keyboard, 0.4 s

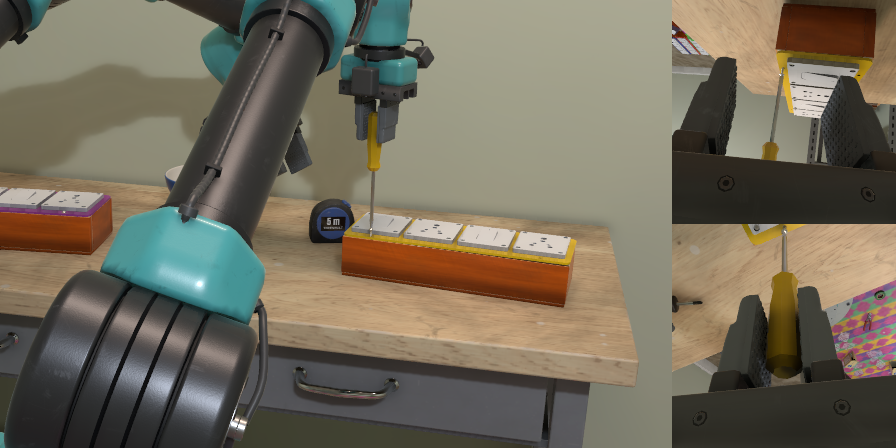R 66 289 1320, 0 100 0, 86 0 -51, 20. L -61 359 1385, 43 85 -31, 53 4 85, 57. Camera 506, 1 31 95, 100 -3 0

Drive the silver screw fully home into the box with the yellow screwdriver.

R> d2 s1 e46 x20
